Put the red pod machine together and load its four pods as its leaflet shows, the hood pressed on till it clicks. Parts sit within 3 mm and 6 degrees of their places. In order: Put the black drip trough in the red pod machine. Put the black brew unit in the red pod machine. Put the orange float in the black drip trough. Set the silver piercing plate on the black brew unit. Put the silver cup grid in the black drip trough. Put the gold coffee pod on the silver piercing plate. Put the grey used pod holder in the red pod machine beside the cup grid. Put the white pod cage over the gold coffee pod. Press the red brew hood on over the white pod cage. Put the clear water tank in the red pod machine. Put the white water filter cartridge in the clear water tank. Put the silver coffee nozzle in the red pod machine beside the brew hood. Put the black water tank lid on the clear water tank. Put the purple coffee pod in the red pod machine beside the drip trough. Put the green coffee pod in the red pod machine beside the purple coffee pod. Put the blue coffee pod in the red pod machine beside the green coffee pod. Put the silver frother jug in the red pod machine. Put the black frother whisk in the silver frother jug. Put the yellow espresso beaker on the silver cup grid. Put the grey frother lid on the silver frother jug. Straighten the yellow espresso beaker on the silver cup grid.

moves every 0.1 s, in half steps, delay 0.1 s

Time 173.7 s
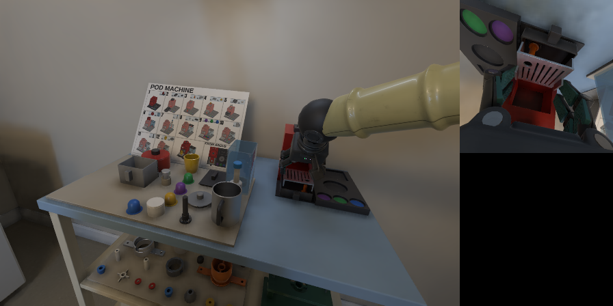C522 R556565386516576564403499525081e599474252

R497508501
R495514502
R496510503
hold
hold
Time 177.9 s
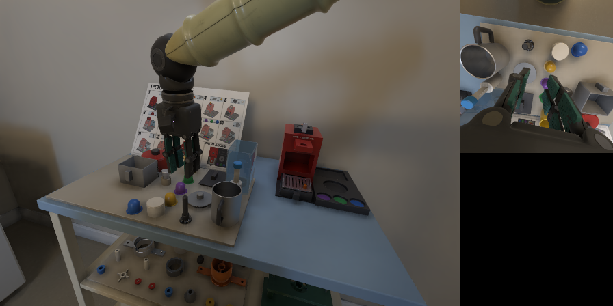C522 R474557361503600505409500541035e561455290

R477556501e484532530
R493532501499500502500
hold
hold
R498500499
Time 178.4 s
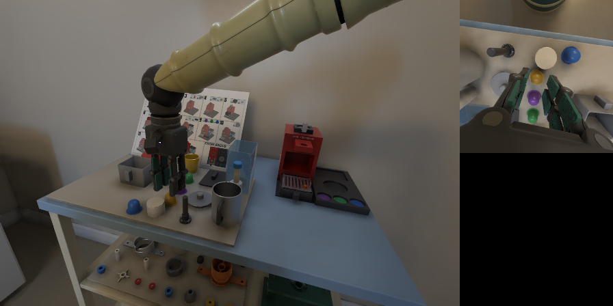C522 R467569361500600500409500542035e557462297

hold
hold
hold
R501500498
hold
hold
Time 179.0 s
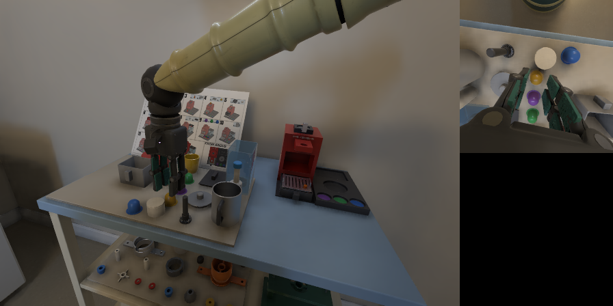C522 R467569361500600500409500541035e557462297

hold
R500516500
R500534500
R500536500500502500500
R500528500
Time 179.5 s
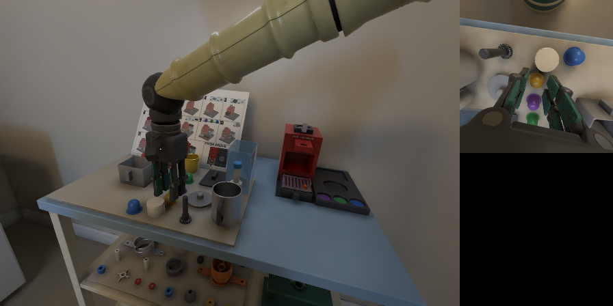C522 R467574361500600500409500542035e556463298

R500514500e503514504
Re506512501
hold
R498498499500500500485
R498500499
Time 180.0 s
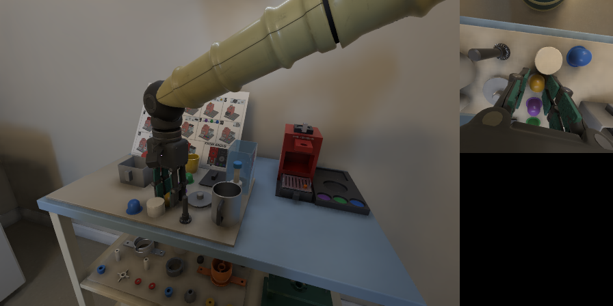C522 R467577361500600500409500542035e556466299

hold
hold
hold
hold
hold
hold
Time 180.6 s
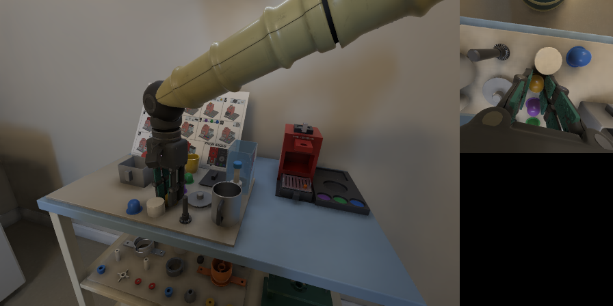C522 R467577361500600500409500542025e556466299

hold
R500500500500500500494
hold
hold
R500474500
R504446502
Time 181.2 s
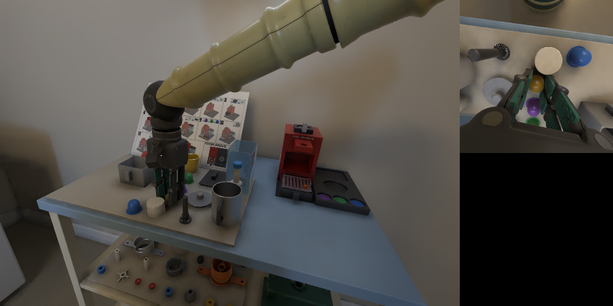C522 R467576361500600500409500542024e556466299

R518426508500498500500e517470473
R538420514e528476465
R560424524499498502500e536480460
R572430531500496500500e537486461
R579432535501496498500e534490464
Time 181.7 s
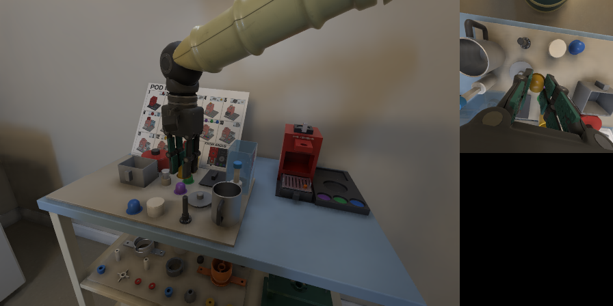C522 R478556365499600500409499541024e562459291

R579436535498496499500e530490466
R580438537498496499500e525492471
R582442541501496498500e523496474
R588454544501494498500e521502479
R593464547e519508486
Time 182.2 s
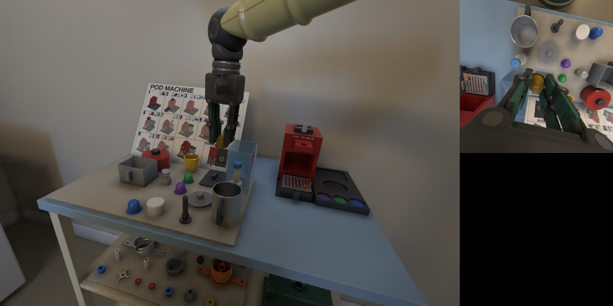C522 R501539376499600500407499537024e571457282

R593470547501496498500e515508490
R592472548501494498500e510510494
R592470548501494498500e507512499
R591470550501496498500e503510504
R590472552501496498500e497508510
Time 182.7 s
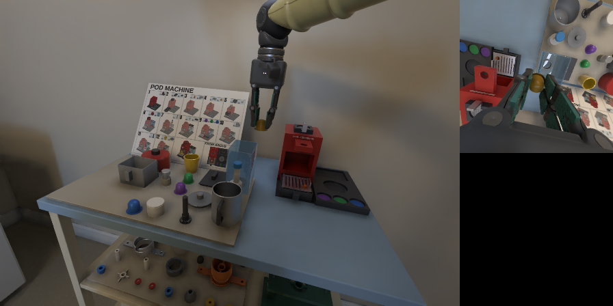C522 R527530389499600500405499532024e575460279

R590472552501496498500e491510516
R589474554501494498500e487512520
R589480554501494498500e484516525
R583492553501496498500e482520529
R571510546502496496500e483526532
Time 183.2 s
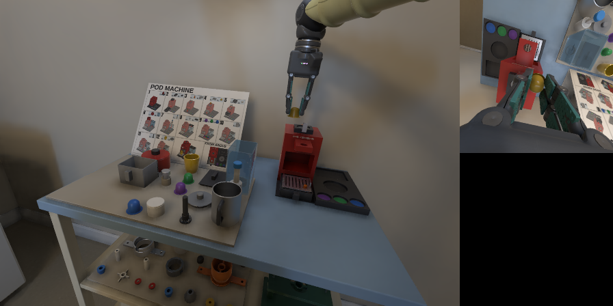C522 R552524404499600500404499527024e572464284

R549528532
R524538518
R507526508
hold
hold
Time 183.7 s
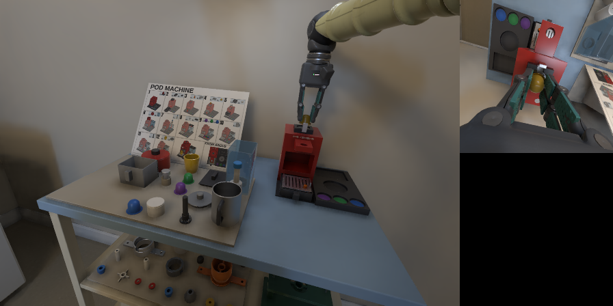C522 R562530410500600500403500526024e570469289

hold
hold
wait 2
R497498501
hold
hold
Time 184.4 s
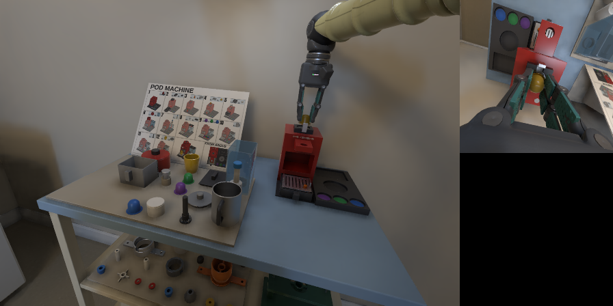C522 R562530410500600501403500526024e570469290

hold
R498506499
R498516499500498500500
R500520500
R500516500
hold
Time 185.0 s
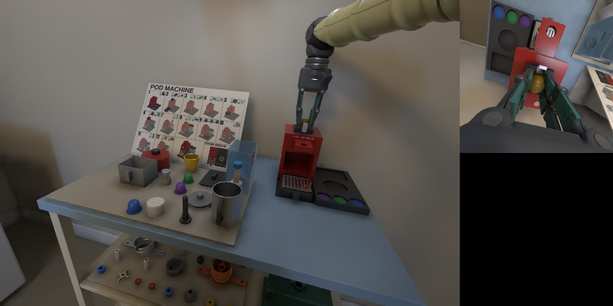C522 R562534410500600500403500525024e570470290

R498500499
hold
hold
R498500499500500500510
hold
hold
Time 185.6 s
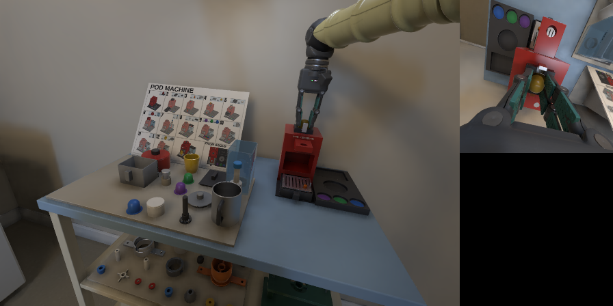C522 R562534410500600501403500525031e570471290

hold
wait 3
R498480499
R492462498500500500506
R471464491e500484491
R446482486503500499518e507488488
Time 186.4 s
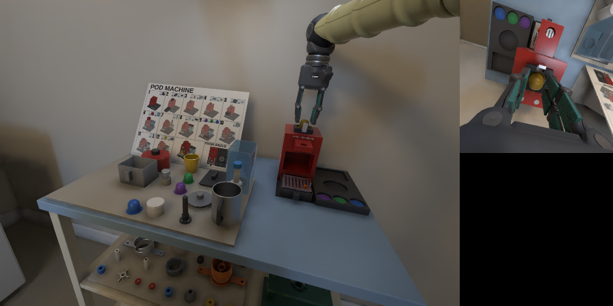C522 R561530410500600501403500525036e570469289

R422496480505500498500e509480480
R402502475508500498514e507474479
R395508472508500498500e504478484
R395518472507500499513e500484491
R398526474507500499500e495486497
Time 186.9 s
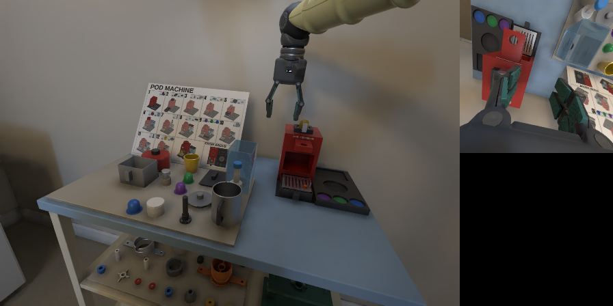C522 R539529404502600506403500525065e571463285

R398530474507500499513e490488501
R396528473507500499500e487490507
R396528473507500499513e483490511
R395530474507500499500e475488516
R397530475507500499500e472488519
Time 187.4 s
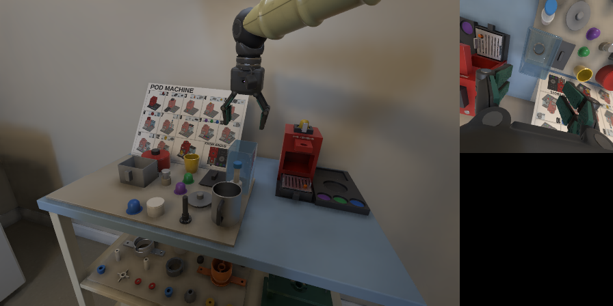C522 R510537396504599514403500525098e568459286

R398528474507500499500e468486521
R398528474507500499500e463488525
R398530474507500499500e458488527
R398532474508500498500e454490529
R398532474508500498500e448492533
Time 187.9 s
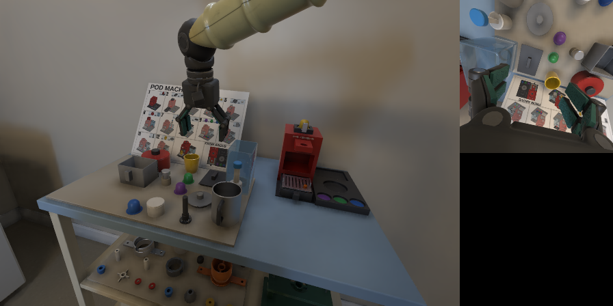C522 R482545389506598521403500526100e558455292

R398530474507498499500e443490533
R398532474507498499500e438492534
R398532474507500499500e432492536
R398532474507500499500e428494536
R402530475507500499500e427496533
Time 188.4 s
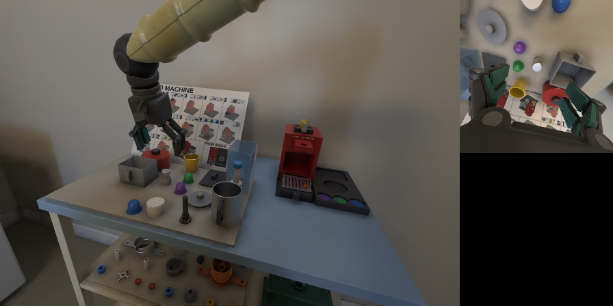C522 R454554382507596528403500526100e541453302

R416526479507500499500e434500528
R436520483505500498500e450500520
R466510491
R490502497
hold
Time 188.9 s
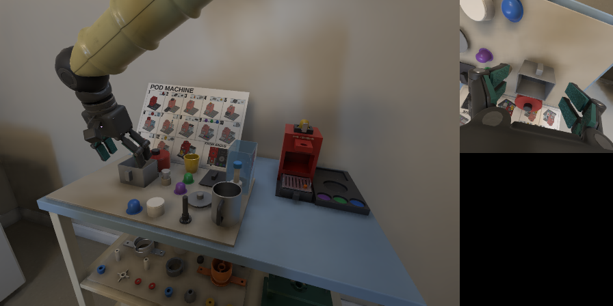C522 R434560377509594533403501526100e525452308

hold
hold
hold
R500514500
R498530499500498500500
